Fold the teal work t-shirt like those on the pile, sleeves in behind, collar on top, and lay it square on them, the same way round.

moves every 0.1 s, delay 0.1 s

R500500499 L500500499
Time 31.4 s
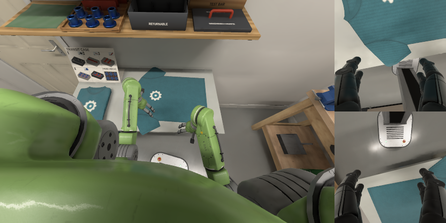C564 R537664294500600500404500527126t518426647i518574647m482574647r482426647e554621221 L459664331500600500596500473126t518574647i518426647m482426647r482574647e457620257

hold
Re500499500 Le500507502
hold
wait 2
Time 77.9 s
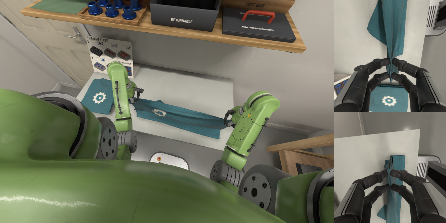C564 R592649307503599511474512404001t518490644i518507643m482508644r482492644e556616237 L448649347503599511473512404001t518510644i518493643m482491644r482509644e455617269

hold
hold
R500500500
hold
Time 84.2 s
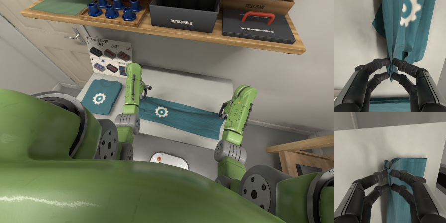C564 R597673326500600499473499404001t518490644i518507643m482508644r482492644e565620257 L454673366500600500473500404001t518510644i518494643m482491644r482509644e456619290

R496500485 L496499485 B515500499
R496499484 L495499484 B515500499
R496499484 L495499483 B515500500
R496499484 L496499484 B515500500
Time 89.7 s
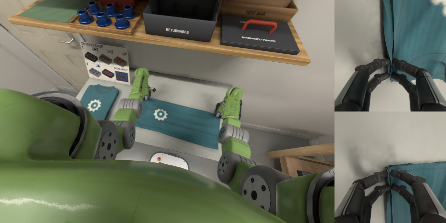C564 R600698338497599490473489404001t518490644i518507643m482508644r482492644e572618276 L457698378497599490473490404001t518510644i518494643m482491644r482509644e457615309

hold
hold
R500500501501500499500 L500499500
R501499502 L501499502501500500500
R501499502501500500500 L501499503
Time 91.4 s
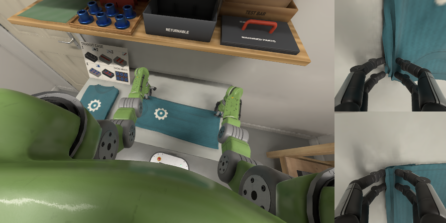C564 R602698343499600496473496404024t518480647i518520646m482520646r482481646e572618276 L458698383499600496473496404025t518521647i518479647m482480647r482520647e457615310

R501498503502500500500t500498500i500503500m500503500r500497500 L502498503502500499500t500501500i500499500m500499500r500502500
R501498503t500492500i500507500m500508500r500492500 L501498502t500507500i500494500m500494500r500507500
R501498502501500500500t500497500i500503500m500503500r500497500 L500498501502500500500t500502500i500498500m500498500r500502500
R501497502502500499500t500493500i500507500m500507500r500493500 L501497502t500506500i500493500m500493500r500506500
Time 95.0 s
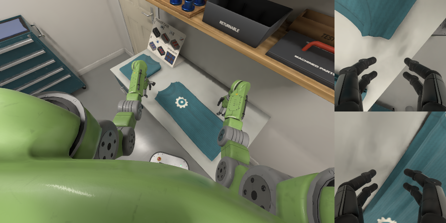C564 R602682343500600499473499404061t518461646i518538646m482539647r482462646e570617273 L458682383499600499473499404061t518538647i518461647m482461647r482539647e457614308

B492480538
B494486527
B497493515
hold
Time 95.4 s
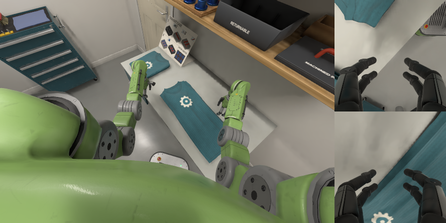C564 R601683343500600499473499404061t518461646i518538646m482539647r482462646e570617273 L458682383499600500473499404061t518538647i518461647m482461647r482539647e456614307

hold
hold
hold
hold
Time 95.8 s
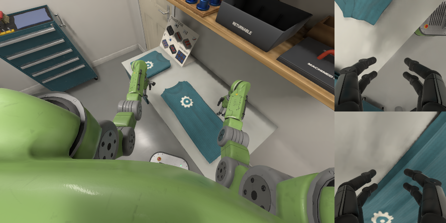C564 R602682343500600499473499404061t518461646i518538646m482539647r482462646e571617272 L458683383499600499473499404061t518538647i518461647m482461647r482539647e457614305

hold
hold
hold
hold
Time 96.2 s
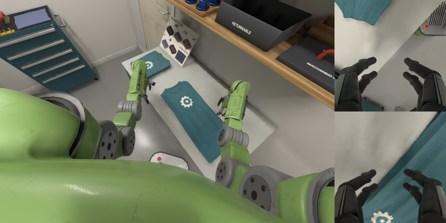C564 R601682343500600499473499404061t518461646i518538646m482539647r482462646e570617273 L458682383499600499473499404061t518538647i518461647m482461647r482539647e457614306

R498500500500499500500t500498500i500502500m500502500r500498500 L504500496500499500500t500502500i500498500m500498500r500501500
R497500500500497500500i500503500 L509500492500497500500r500502500
R497500500500496500500t500498500m500502500r500498500 L512500489500496500500
R497501500500496500500 L515500488500496500500
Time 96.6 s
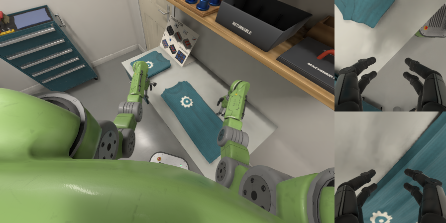C564 R601683343500600499476499403064t518460646i518540646m482540647r482460646e570617272 L461683381499600499476499403064t518540647i518460647m482460647r482540647e458615304

R495501501501495500500 L518501486500495500500
R494502502501494500500 L520502485500494500500
R494502503500493500500 L522503484500493500500
R493502503500492500500 L524503482500492499500
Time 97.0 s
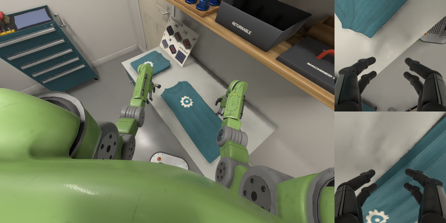C564 R598684345500600499485499401066t518459646i518541646m482541647r482460646e569617273 L470684374499600500485499401065t518540647i518459647m482459647r482541647e461617298

R493502502500492500500 L527503480500492499500
R492503502500492500500 L528502479500492500500
R492503503500491500500 L529502477500491500500
R492503503500490500500 L531503477500490500500
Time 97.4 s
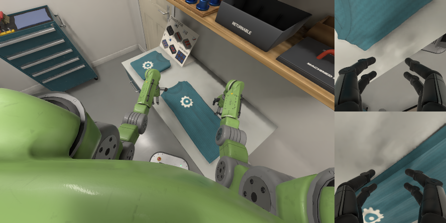C564 R595685346500600499498499400066t518459646i518541646m482541647r482460646e568617274 L482685366499600500498500400065t518540647i518459647m482459647r482541647e464619290

R492502503501490500500 L532504476500490499500
R491502504501490500500 L533504475500490499500
R490503504500490500500 L533503475500490499500
R491503504500490500500 L533503476499490500500
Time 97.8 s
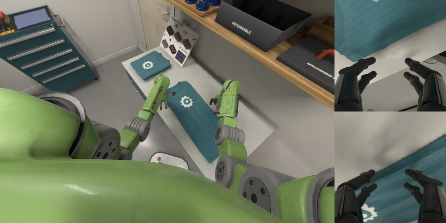C564 R591687348500600499514499401066t518459646i518541646m482541647r482460646e567617276 L496687355499600500514500401065t518540647i518459647m482459647r482541647e468620283

R491503504501490500500 L533504476499490500500
R491503503501490501500 L533503476500490499500
R491503503500490501500 L532503475500490499500e507503491
R491503503500491500500 L531503476500491499500e508502494
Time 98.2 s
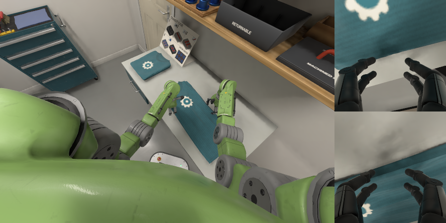C564 R588688350500600500527500404066t518459646i518541646m482541647r482460646e566617276 L509688346499600500527500404065t518540647i518459647m482459647r482541647e470620280

R492503503500491500500 L530503478500491499500e508500496
R492502504501491500500 L529503479500491499500e509499497
R492502503501492500500 L526503480500492500500e509499498
R493502502500493500500 L525502481500492500500e509499498
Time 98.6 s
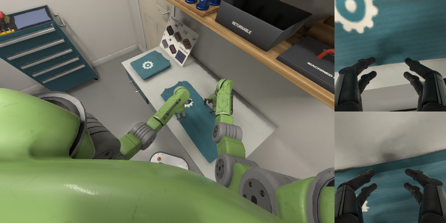C564 R584690352500600500541500409066t518459646i518541646m482541647r482460646e564616278 L524690336499600500541501409065t518540647i518459647m482459647r482541647e474620277

R494502502500493500500 L523502483500493499500
R494502502500493500500 L520502484499494499500
R494501502500494500500 L517501486499495499500
R495500502501496500500 L515501488500495500500
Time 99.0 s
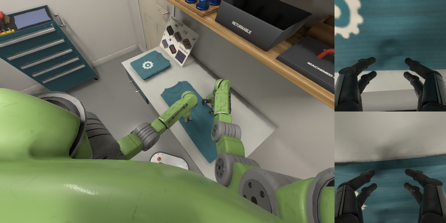C564 R582691353500600500549500413066t518459646i518541646m482541647r482460646e564616279 L532691330500600500549500413065t518540647i518459647m482459647r482541647e477619276

R496500501501496500500 L513501490500496500500
R497500500500497500500 L510501492500497499500
R498500500 L505500495
hold
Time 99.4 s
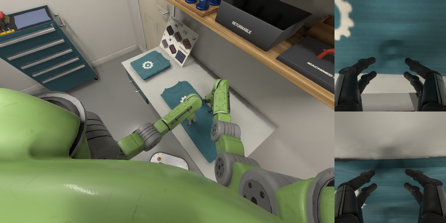C564 R581691354500600500553500415066t518459646i518541646m482541647r482460646e563616280 L537691326500600500554500416065t518540647i518459647m482459647r482541647e479619276

L499499499500500500500
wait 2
R499500498 L499501500
R499502499 L499503500
R499504499 L499504499
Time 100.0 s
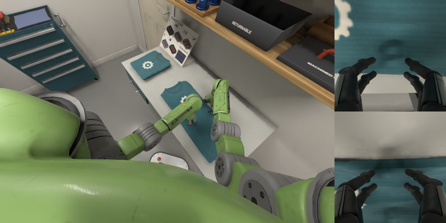C564 R581691354500600500553500415066t518459646i518541646m482541647r482460646e563616280 L537691326500600500554500416065t518540647i518459647m482459647r482541647e479619276

R499505499 L499506499
R499507499 L499507499
R499508499 L499508499
R499508499 L499509499
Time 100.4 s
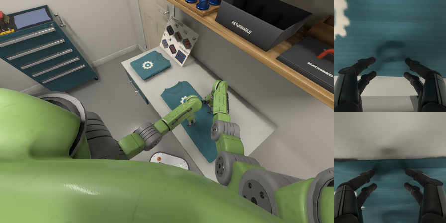C564 R581695354500600500553500415066t518459646i518541646m482541647r482460646e563616280 L537695326500600500553500415065t518540647i518459647m482459647r482541647e480620276

R499508499 L499509499
R499508498 L499507499
R499507499 L499506499
R499505499 L499505499
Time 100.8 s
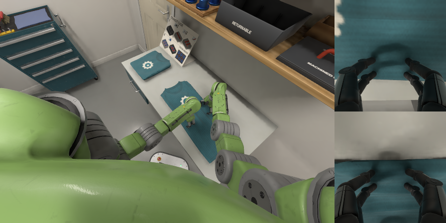C564 R581698354500600500553500415066t518459646i518541646m482541647r482460646e563617281 L537698326500600500554500416065t518540647i518459647m482459647r482541647e480620276

R499504498 L499504499t500501500
Ri500499501r500499500
L499504499
Lt500501499
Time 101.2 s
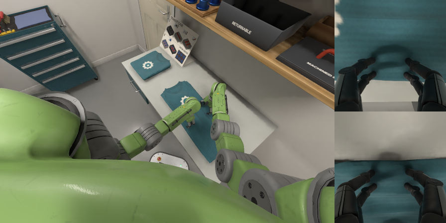C564 R581699355500600500553500415066t518459646i518541646m482541646r482460646e564617282 L538699327500600500553500416065t518540647i518459647m482459647r482541647e480621277

Lm500499500
Rr500498501 Li500499500
Ri500499501r500500501 Li500500499m500500499
Rt500503500i500495500m500495500r500505500 Lt500497500i500505499m500505499r500495499
Rt500510499i500486498m500486498r500514498 Lt500490499i500514498m500514498r500486498
Rt500516498i500477496m500478496r500522496 Lt500484498i500523497m500523497r500477496
Rt500515497i500479496m500480496r500520496 Lt500485498i500520497m500520497r500480497
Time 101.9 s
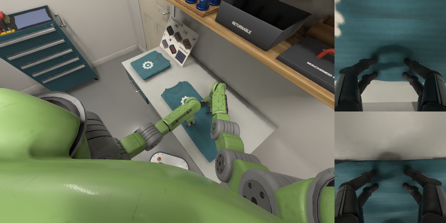C564 R581699355500600500553500415053t518465646i518535645m482533646r482467646e564616282 L538699327500600500553500415052t518535646i518467645m482467645r482534645e480621277

Rt500510498i500486498m500487498r500513498 Lt500489499i500513498m500513498r500486498
Rt500505500i500495501m500495501r500505500 Li500505500m500505500r500495500
Rt500502502i500500502m500500502r500501502 Lt500497501i500501502m500501502r500499502
Ri500502502m500502502r500499502 Li500499502m500499502r500501502
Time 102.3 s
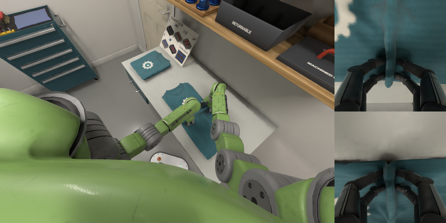C564 R581699354500600500553500415024t518478644i518519643m482518644r482482643e563617281 L537699327500600500553500415023t518521644i518482643m482482643r482518643e480621277

Ri500502502 Lt500500502i500498502m500498502r500502502
Rt500499501i500503502m500503501r500497501 Lt500502501i500496501m500497501r500504501
Rt500494501i500508502m500508502r500492502 Lt500507501i500491502m500492502r500509502
Rt500490501i500512502m500513502r500487502 Lt500511501i500487502m500487502r500513502
Rt500489501i500513502m500513502r500487502 Lt500511501i500487502m500487502r500513502
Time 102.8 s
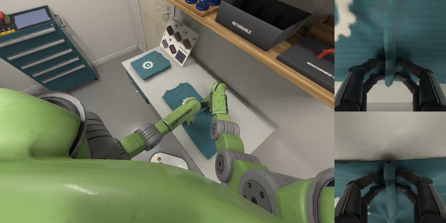C564 R581699355500600500553500415026t518477646i518520645m482521645r482480645e564617282 L537699327500600500553500415027t518522646i518480645m482480645r482520645e480621277

Rt500491501i500513502m500512501r500488501 Lt500509501i500488501m500487501r500512501
Rt500493500i500511501m500509500r500490500 Lt500507500i500490500m500489500r500510500
Ri500510501m500508500r500492500 Li500492500m500491500r500508500
Rt500498500i500506501m500504500r500496500 Li500496500m500495500r500504500
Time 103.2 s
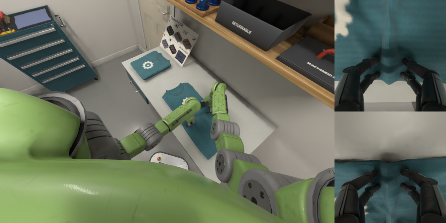C564 R581699355500600500553500415049t518466647i518531646m482533646r482467646e564617282 L538699327500600500553500415050t518534647i518468646m482467646r482533646e480621277

Rt500501500i500500501m500499500r500501500 Lt500499500i500501500m500501500r500499500
Rt500513498i500483497m500482497r500518497 Lt500487498i500518497m500518497r500482497
Rt500524494i500467490m500466490r500534490 Lt500476494i500534490m500534490r500466490
Rt500531489i500458482m500457482r500543482 Lt500469489i500543482m500543482r500457482
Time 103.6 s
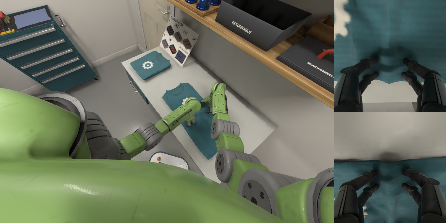C564 R581699355500600500553500415038t518471646i518526645m482527645r482473645e564617282 L537699327500600500553500415039t518529645i518474645m482473645r482527645e480621277

Rt500523492i500469487m500470487r500531487 Lt500476491i500531486m500531486r500468486
Rt500511498i500487497m500485496r500515496 Lt500488497i500513496m500516495r500483494
Rt500508499i500491499m500489498r500511498 Lt500491498i500510498m500512497r500486496
Rt500500501i500502502m500500501r500500501 Lt500501502i500499503m500501502r500498501
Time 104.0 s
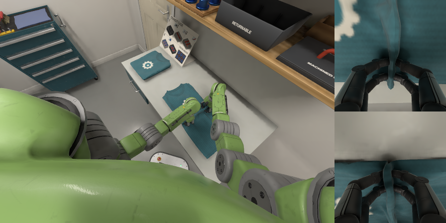C564 R580699354500600500553500415006t518486643i518508641m482510642r482490642e563617281 L537700326500600500554500416006t518513642i518492640m482489641r482511642e480621277

Rt500491503i500514505m500512504r500488504 Lt500510504i500486505m500489505r500510504
Rt500489503i500517505m500515504r500485504 Lt500512504i500483505m500485505r500514504
Rt500489503i500518505m500515504r500484504 Lt500512503i500482504m500484504r500515504
Rt500491501i500515503m500513502r500487502 Lt500510501i500486502m500487502r500513502
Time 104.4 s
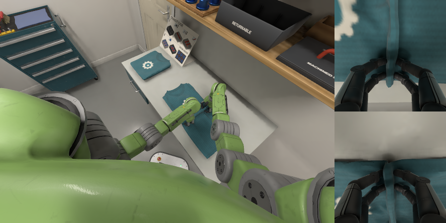C564 R581699355500600500553500415025t518478646i518519645m482520645r482480645e564617282 L537699327500600500553500415026t518522646i518480645m482480646r482520646e480621277

Rt500494501i500512502m500510502r500491502 Lt500507501i500490501m500490501r500510501
Rt500497500i500507501m500506501 Lt500504501i500494501m500494501r500506501
Rt500504499i500496499m500495499r500505499 Lt500496499i500506499m500506499r500494499
Rt500516495i500478494m500477493r500522493 Lt500483495i500523493m500523493r500476493
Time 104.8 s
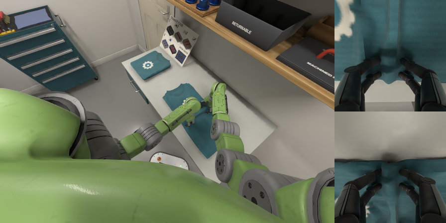C564 R581699355500600500553500415040t518471647i518528646m482529647r482471647e564617282 L538699327500600500553500415042t518529647i518471646m482472646r482528646e480621277

Rt500526490i500464485m500463484r500536484 Lt500473490i500537484m500537484r500462484
Rt500527488i500463481m500462481r500537481 Lt500473488i500537481m500537481r500463481
Rt500516494i500479491m500479491r500521491 Lt500485495i500520492m500522491r500478490
Rt500508498i500488496m500488496r500512497 Lt500492498i500511497m500514496r500486495
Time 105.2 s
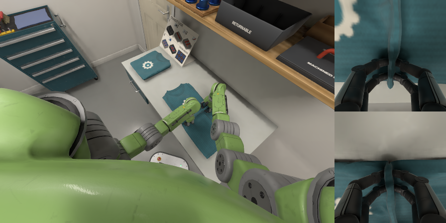C564 R580700354500600500553500415006t518487642i518509641m482510641r482490641e563617281 L537700326500600500553500415005t518513642i518491640m482489641r482510642e480621277

Rt500504500i500494499m500494499r500506500 Lt500496500i500505500m500508499r500491498
Rt500502500i500497500m500497500r500503500 Lt500498500i500503500m500505499r500494499
Rt500502500i500498500m500498500r500502500 Lt500499500i500502500m500504499r500495499
Rt500498502i500503502m500503502r500498502 Lt500502501i500497502m500498501r500501501
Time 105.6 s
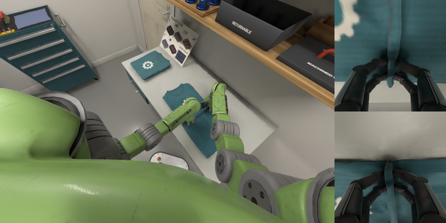C564 R581699354500600500553500415008t518486644i518510643m482511644r482488644e564617281 L537699327500600500553500416008t518513644i518489643m482488644r482512644e480621277

Rt500495502i500509503m500508503r500493503 Lt500506502i500491503m500493503r500507502
Rt500494502i500510503m500509503r500492503 Lt500507503i500490503m500491503r500509503
Rt500494502i500510503m500509502r500491502 Lt500507502i500490502m500491502r500509502
Rt500497502i500506503m500504502r500495502 Lt500504502i500495502m500495502r500505502
Rt500501500i500500501m500498500r500502500 Lt500499500i500502500m500502500r500498500
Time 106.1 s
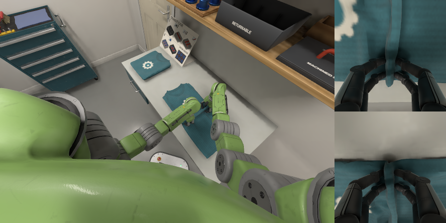C564 R581699355500600500553500415021t518480646i518517645m482519646r482482646e564617282 L537699327500600500553500415022t518519646i518481646m482481646r482518646e480621277

Rt500507498i500492498m500490497r500510497 Lt500493498i500510497m500510497r500491497
Rt500511496i500486495m500484494r500516494 Lt500489496i500516494m500516494r500484494
Rt500508497i500489496m500488496r500512496 Lt500490496i500515494m500515494r500485494
Rt500503499i500496499m500495499r500505499 Lt500495499i500507498m500508498r500492498
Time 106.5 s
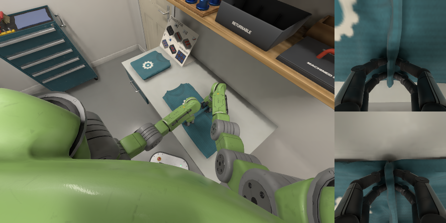C564 R581699354500600500553500415008t518486645i518511644m482512644r482489644e564617282 L537699327500600500553500415008t518513644i518489643m482489644r482512644e480621277

Rt500503499i500495499m500494499r500506499 Lt500495499i500507499m500508498r500491498
Rt500508497i500489496m500488495r500512495 Lt500491497i500513495m500514495r500485494
Rt500512495i500484493m500482492r500517492 Lt500486494i500519491m500520491r500479490
Rt500520490i500473485m500472484r500528484 Lt500482491i500524487m500526486r500474486
Rt500523488i500469481m500468480r500532480 Lt500478489i500529483m500531482r500469482
Rt500524487i500467480m500466479r500534479 Lt500476486i500533479m500534478r500465478
Ri500467479m500465478r500534478 Lt500475486i500533478m500535478r500465477
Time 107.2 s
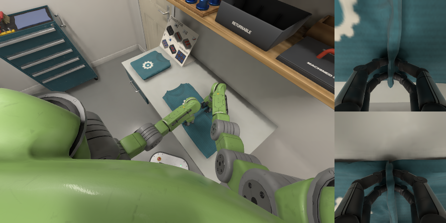C564 R581699354500600500553500415005t518489644i518510644m482510644r482491644e564617282 L537699327500600500553500415005t518511644i518490644m482490644r482511644e480621277

Rt500524486 Li500534478r500464477
Ri500466478
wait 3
R499499500 L498498500
R498495501 L497495501
R497492502501500500500 L497492503501500501500
R497491502 L497490503
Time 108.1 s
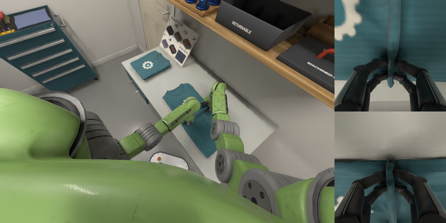C564 R580698355500600500553500415004t518489644i518510644m482510644r482491644e563616281 L536698327500600500553500415005t518511644i518490644m482490644r482511644e480620276

R497490502501500501500 L497490503
R496488502501500501500 L497489503501500500500
R496488503501500501500 L496488504502501501500
R496488504501501501500 L495488505502501501500
